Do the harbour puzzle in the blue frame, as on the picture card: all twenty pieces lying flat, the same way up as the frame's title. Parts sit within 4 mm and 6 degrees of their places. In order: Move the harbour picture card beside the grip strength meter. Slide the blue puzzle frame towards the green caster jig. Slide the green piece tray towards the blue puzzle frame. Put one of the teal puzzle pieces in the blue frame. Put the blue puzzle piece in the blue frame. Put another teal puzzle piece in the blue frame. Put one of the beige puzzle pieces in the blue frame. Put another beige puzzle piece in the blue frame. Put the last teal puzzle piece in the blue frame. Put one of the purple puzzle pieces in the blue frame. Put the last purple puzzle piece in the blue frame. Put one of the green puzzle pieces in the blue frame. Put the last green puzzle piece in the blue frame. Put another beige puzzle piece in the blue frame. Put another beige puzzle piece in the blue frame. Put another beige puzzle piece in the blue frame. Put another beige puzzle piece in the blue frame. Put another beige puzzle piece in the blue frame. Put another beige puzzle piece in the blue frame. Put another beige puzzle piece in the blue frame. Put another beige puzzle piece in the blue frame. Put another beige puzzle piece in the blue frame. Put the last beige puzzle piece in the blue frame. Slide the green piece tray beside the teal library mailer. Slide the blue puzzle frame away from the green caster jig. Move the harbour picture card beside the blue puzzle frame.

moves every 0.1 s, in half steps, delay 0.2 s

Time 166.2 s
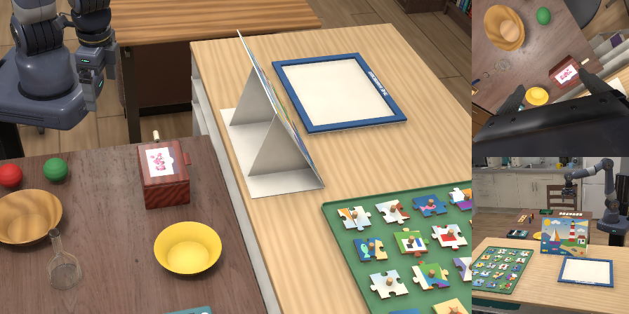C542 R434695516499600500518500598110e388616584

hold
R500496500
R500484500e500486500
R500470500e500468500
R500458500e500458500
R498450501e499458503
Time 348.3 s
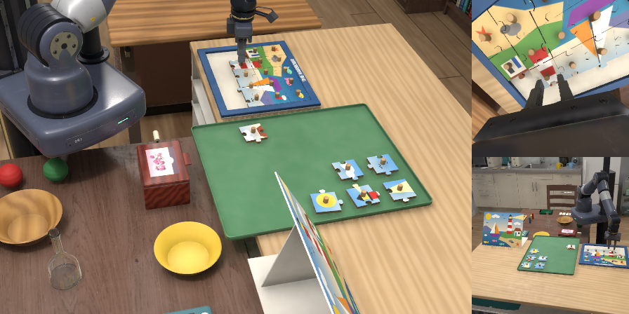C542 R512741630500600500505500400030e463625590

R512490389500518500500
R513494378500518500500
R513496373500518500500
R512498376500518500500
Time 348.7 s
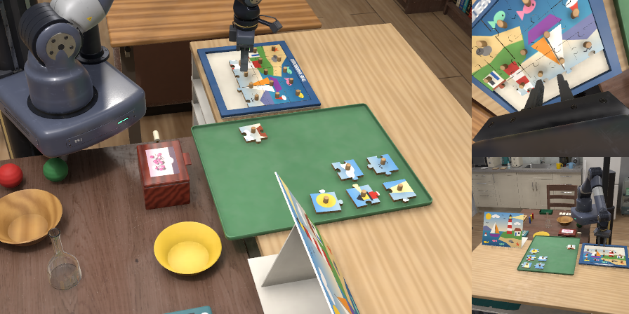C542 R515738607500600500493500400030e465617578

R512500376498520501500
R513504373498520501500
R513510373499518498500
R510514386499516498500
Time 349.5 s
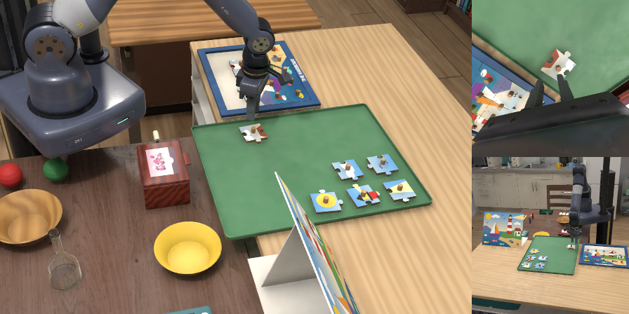C542 R520743558500600500467500406030e472614551

hold
R499500498
hold
hold
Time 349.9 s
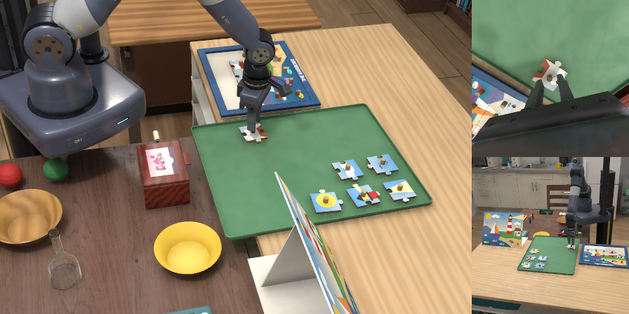C542 R520745555500600500466500406030e473615550

hold
hold
R498498501
hold
hold
R498500501
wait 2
R496508502
R495520502
R495522502
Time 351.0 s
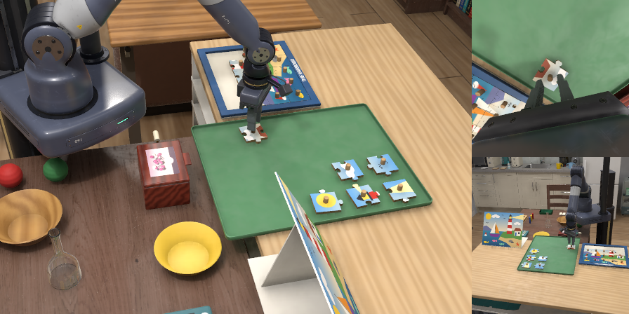C542 R520746556500600500466500406030e474616550

R498518501
R499512498500500500500
R497506499
R497502499
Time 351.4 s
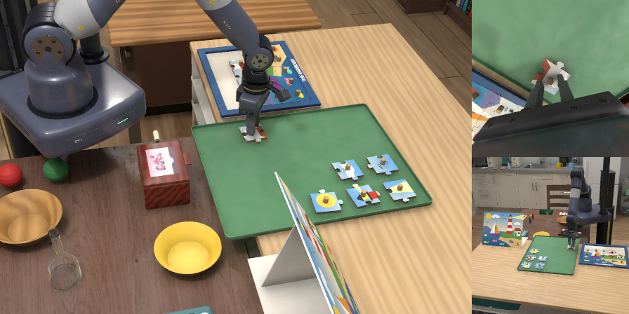C542 R519750556500600500466500406030e475618551

hold
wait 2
R498498501500500500470
hold
hold
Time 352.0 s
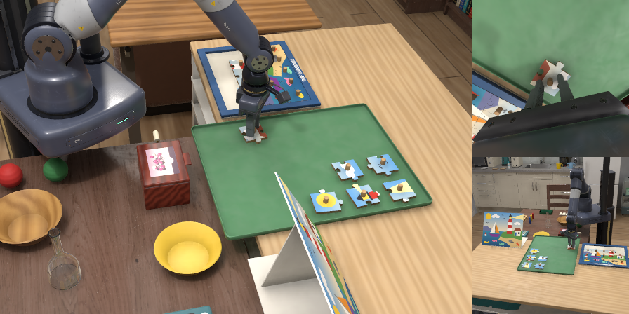C542 R519750556500600500466500406030e476619551

hold
hold
hold
R499490498
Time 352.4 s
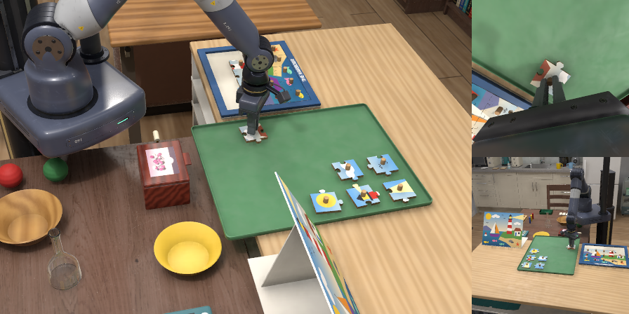C542 R519750556500600500466500406011e476619551

R499476498
R496460506
R494450520
R492452541500502500500
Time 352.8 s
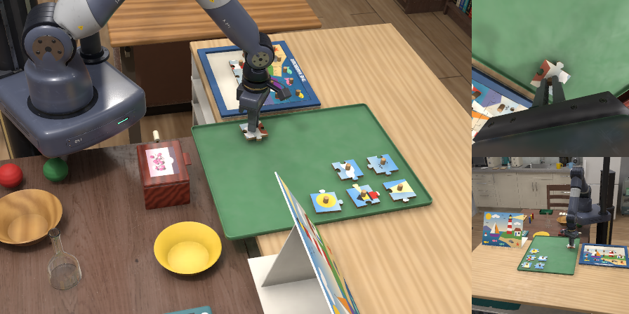C542 R519746557500600500466500406011e473615551

R491464563
R487478587500502500500
R483486609500504500500
R482490620
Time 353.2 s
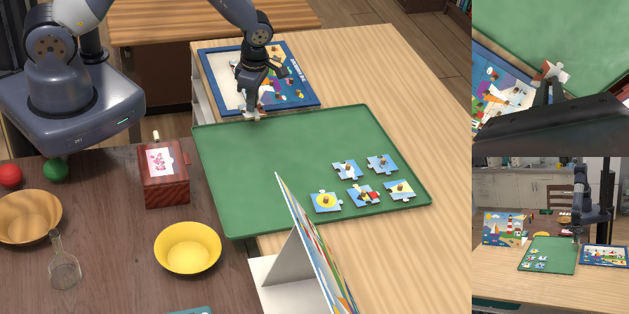C542 R518738570500600500464500407011e468611558

R481494623501504502500
R481496623503504501500
R483498622502504499500
R483500622
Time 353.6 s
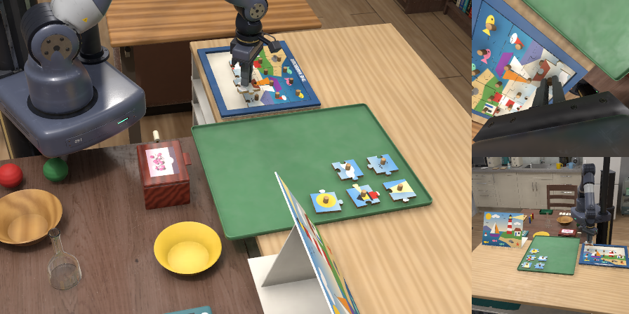C542 R514737594500600499462499408011e465612569

R481502623501502502500
R480506621503504501500
R482508620502504499500
R484512610502504499500
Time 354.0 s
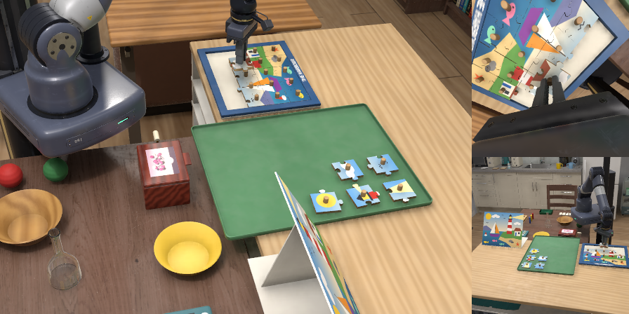C542 R511737621499600499460499409011e462618584

R485518594
R489520568
R494516540
R497512519500502500500
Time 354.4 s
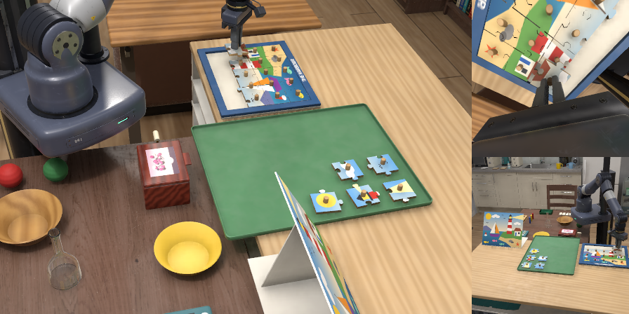C542 R508741646500600500457500410011e460630598

R499506507
R499502503
hold
hold
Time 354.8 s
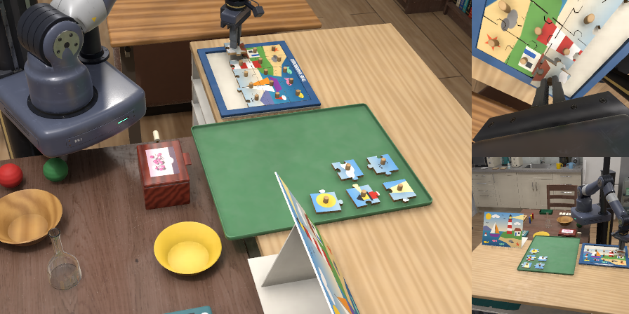C542 R507743649500600499456499410011e460633600

hold
hold
hold
R500498496
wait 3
R502512499
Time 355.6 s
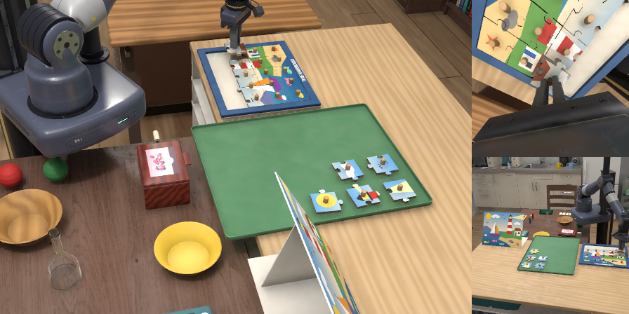C542 R508743649500600500457500410011e460633600

R503522501500498500500
R502520499
R499512498
R499510498
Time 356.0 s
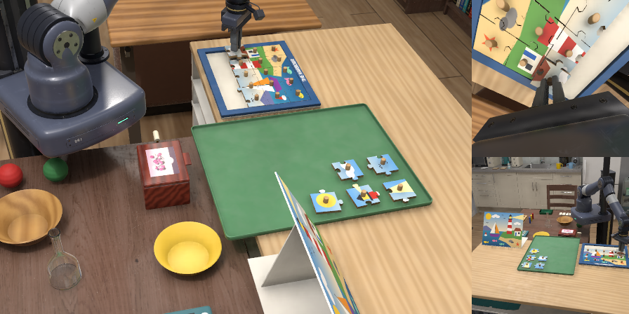C542 R508746649500600499457499410011e461635601

R499508498
R497510499
R499510498
hold
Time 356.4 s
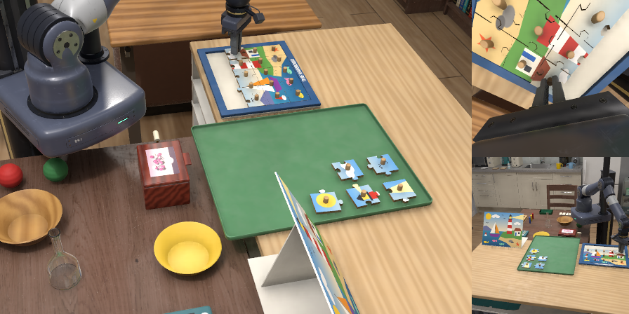C542 R508749649500600499457499410011e462637601

hold
R499502498502500499519
hold
R499500498500500500500
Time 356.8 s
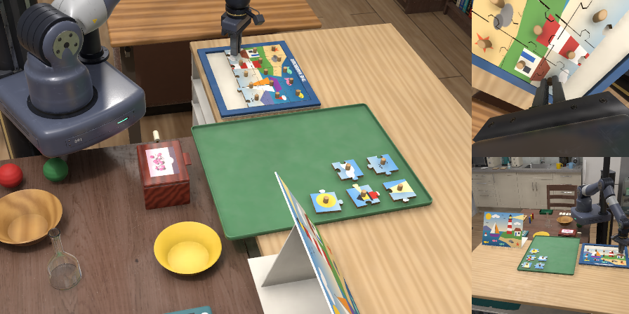C542 R508750649500600500457500410012e462637602

hold
R499488498
R499474498
R500464491
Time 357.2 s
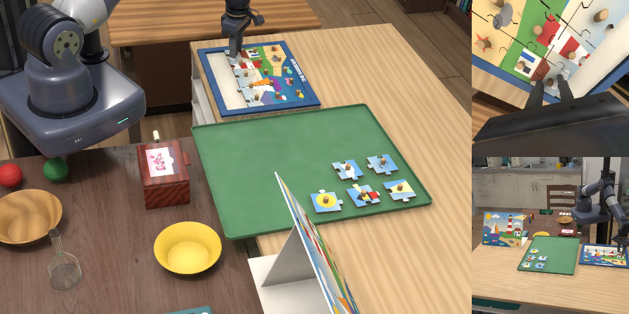C542 R508749649500600500457500410030e462637602

R506458480
R514460458500502500500
R521472436500504500500
R529482414500504500500
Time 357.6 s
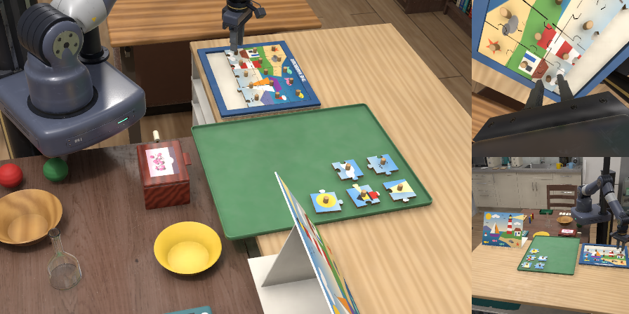C542 R510741645500600500457500410030e461630598

R536488394500506500500
R539492382500506500500
R541494381500506500500
R541496381500506500500
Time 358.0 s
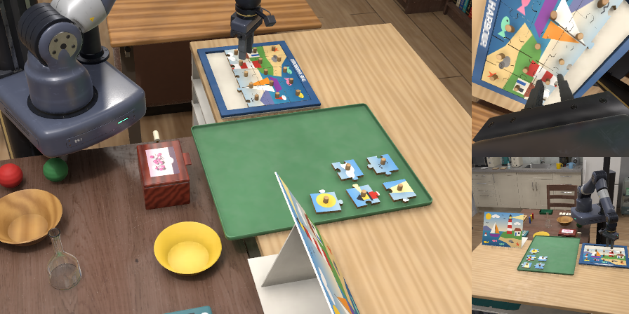C542 R516738626500600500454500411030e464624589

R541498381498506501500
R542496378497506499500
R540498379499506498500
R541498381500506500500
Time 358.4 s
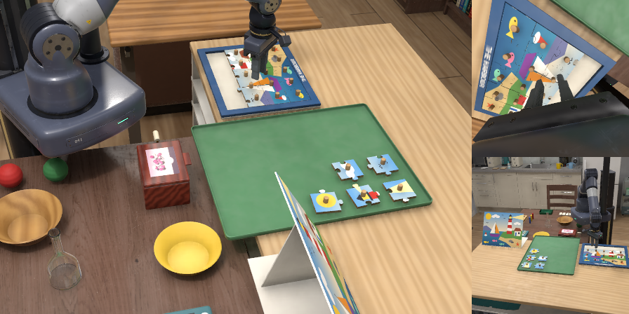C542 R525738600500600500450500414030e469620575

R539498382500504500500
R540498379497506499500
R541498381497506499500
R541500381500506500500
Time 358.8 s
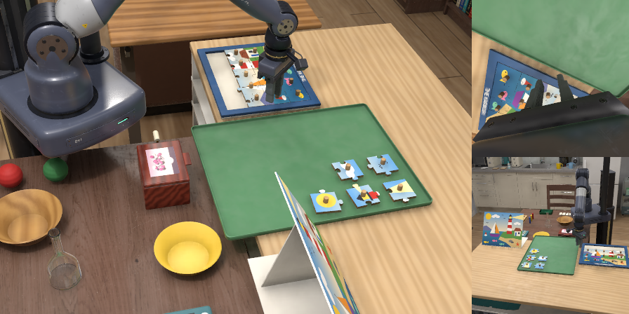C542 R534738573500600501446500416030e474619560

R539500382500506500500
R539498382499506498500
R541500381499506498500
R541502381498506501500
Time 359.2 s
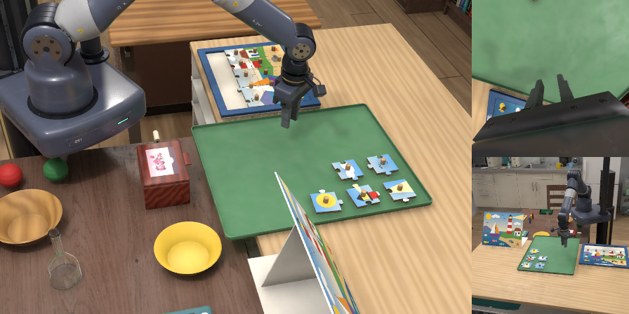C542 R543738547500600500442500418030e479622546

R541502381498506501500
R540504383499506498500
R539508382499506498500
R535512392
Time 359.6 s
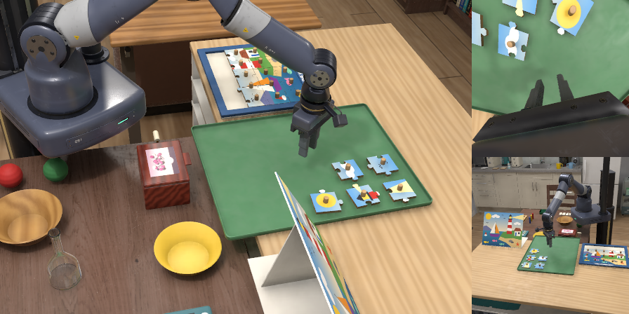C542 R552739520499600500439500421030e483629532

R530518410499504498500
R522520433
R513520457500502500500
R507514477
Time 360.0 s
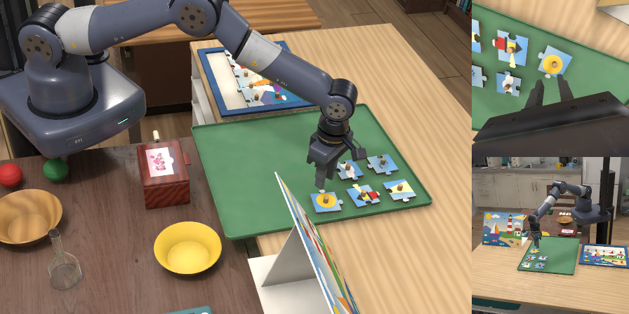C542 R559742498500600500436500423030e487642519

hold
hold
hold
hold
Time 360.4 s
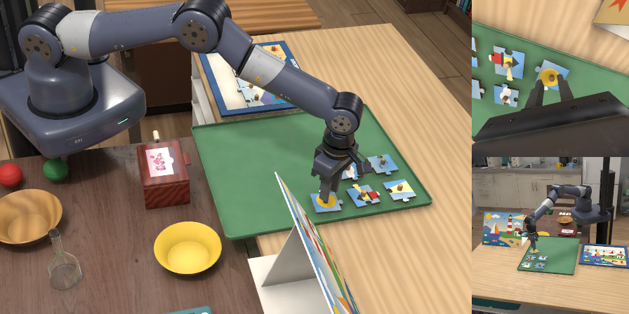C542 R561745494500600500435500424030e488649516

hold
R496498502
R495498502
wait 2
R498498501
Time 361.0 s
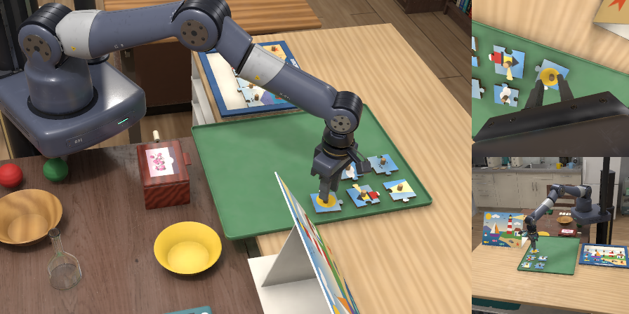C542 R561745494500600500435500424030e488648516

R498500501
R496508500
R493518499499502498500
R493520499
R495516498
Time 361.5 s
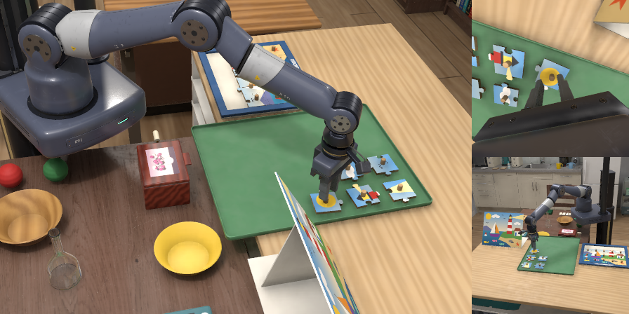C542 R561746494500600500435500424030e488649516

R497510499500500500500
R498506501
R498502501
hold
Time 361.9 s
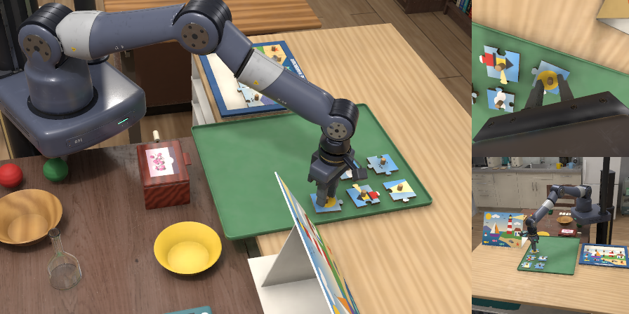C542 R560750494500600500435500424030e488651516

hold
R497498499500500500470
hold
hold
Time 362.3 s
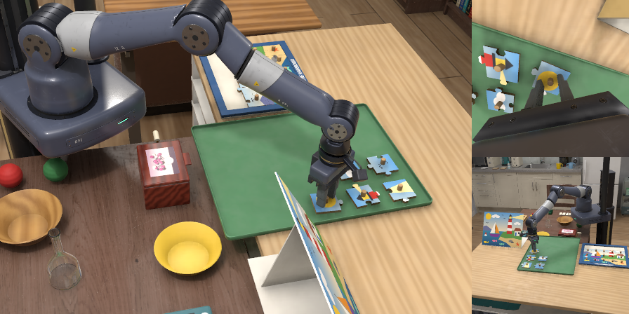C542 R560750494500600500435500424028e489651516

hold
hold
hold
R498490501
R498474501
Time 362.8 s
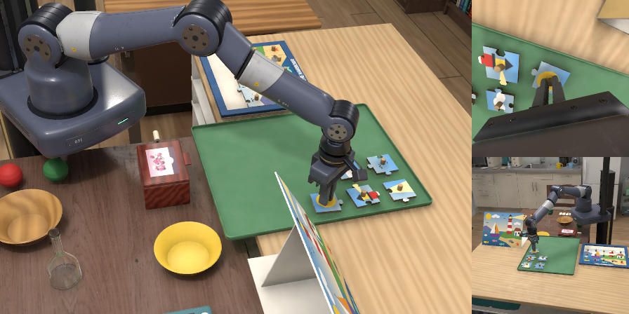C542 R560750494500600500435500424011e489651516

R494458507
R489448518
R477450537
R465464558500498500500
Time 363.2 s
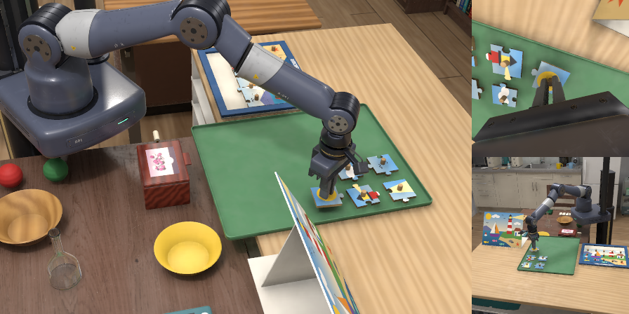C542 R559743496500600500435500424011e487644517

R452476579
R443484594501498502500
R438488605501496502500
R437492608
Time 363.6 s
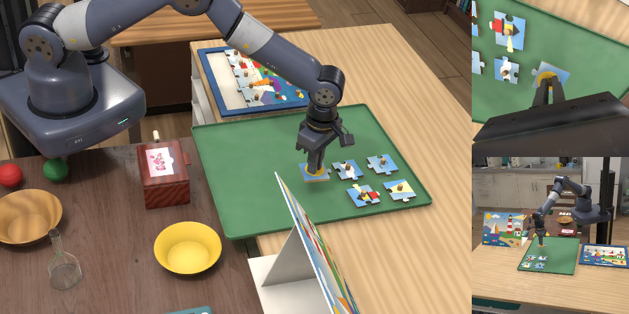C542 R552737509500600500436500424011e483633523

R437494608500498500500
R437496608500498500500
R436498606502496499500
R436500606503496501500
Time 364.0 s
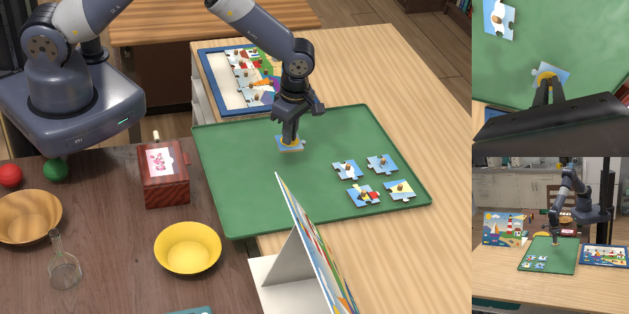C542 R537736536500600499438500422011e476618539

R437500608
R437502609500498500500
R437504608500496500500
R437508608
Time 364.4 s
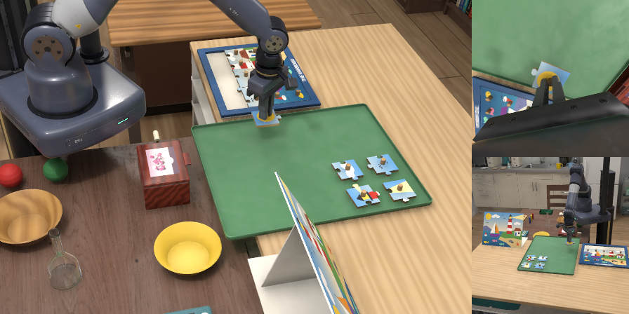C542 R523737560500600500439500420011e470612552

R442514596501498502500
R451518581
R465518558503498501500
R478516534502498499500
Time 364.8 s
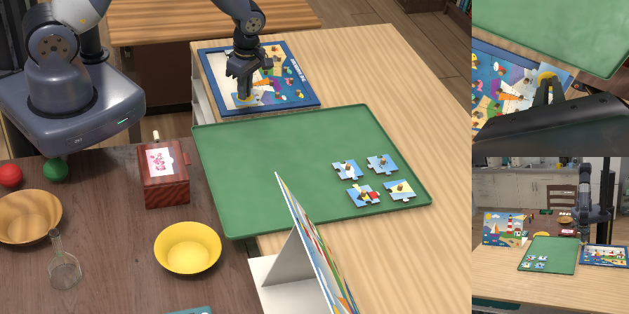C542 R511740582500600499441499419011e466611565

R488512517
R495508509
R497504503
hold
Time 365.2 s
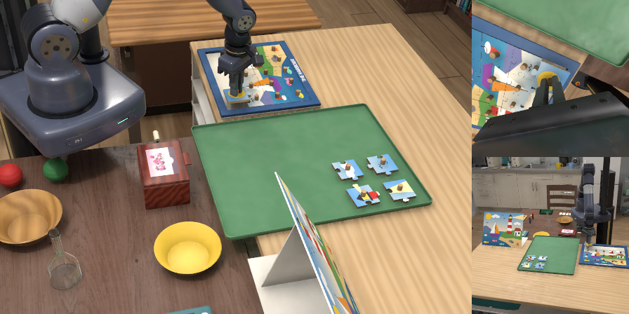C542 R508743587500600500441500419011e466613569

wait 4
R501498497
hold
R499500498
hold
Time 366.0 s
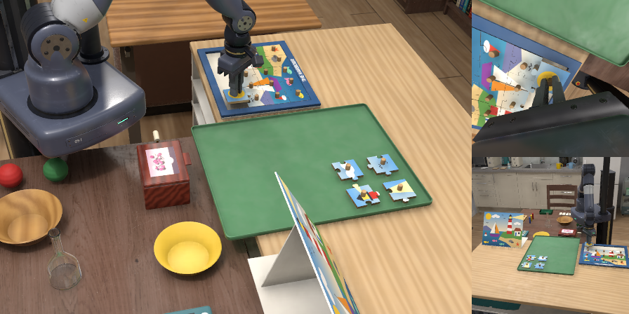C542 R508743587500600500442500419011e466613569

hold
R497510499
R497520499
R498520501
R500512500
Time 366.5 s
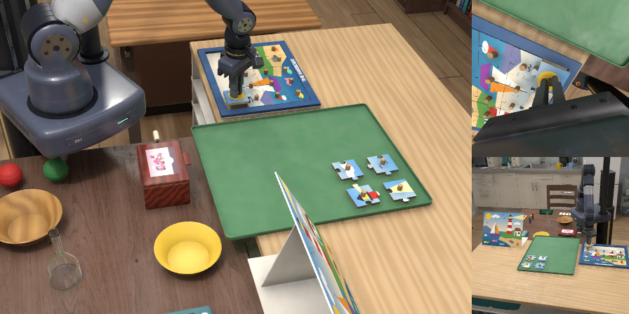C542 R508745587500600500442500419011e466613569

R499508498
R499508498
R497510499
R497510499
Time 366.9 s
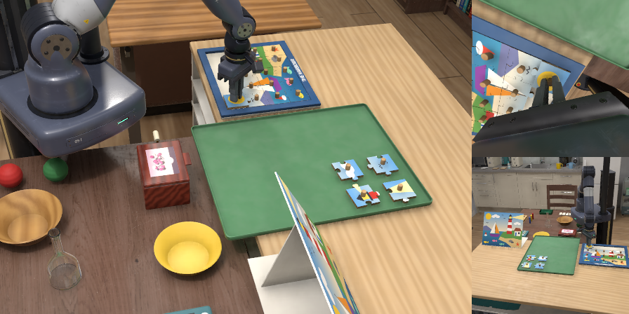C542 R508748587500600500442500419011e468616570

hold
R500502500
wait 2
R500502500500500500519
hold
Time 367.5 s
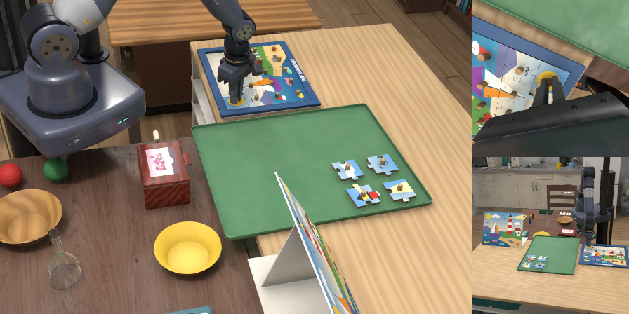C542 R508749587500600500442500419011e469617570

hold
hold
hold
hold
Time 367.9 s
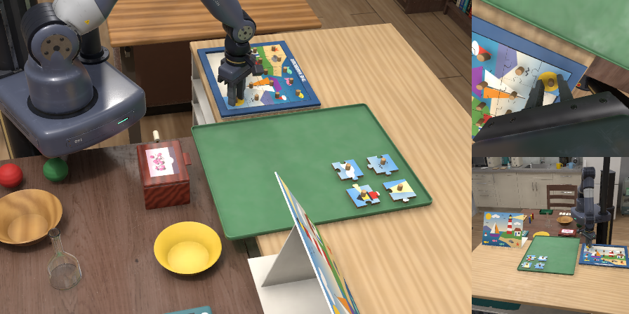C542 R508750587500600500442500419030e469617571

R499490498
R497476499
R504464494
R513456485499502498500
R531460471499506498500
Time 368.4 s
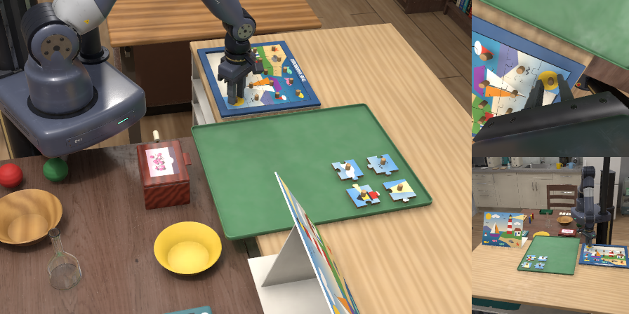C542 R508747587500600500442500419030e468616570

R546472455498510496500
R566482437496514495500
R581488426495516494500
R590494418495518494500
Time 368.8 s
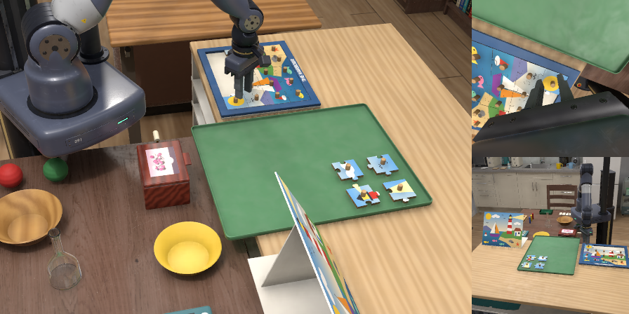C542 R515740581502600499438500421030e467612565

R590496413493518494500
R590496413493518494500
R593498414495518494500
R591500415495518494500
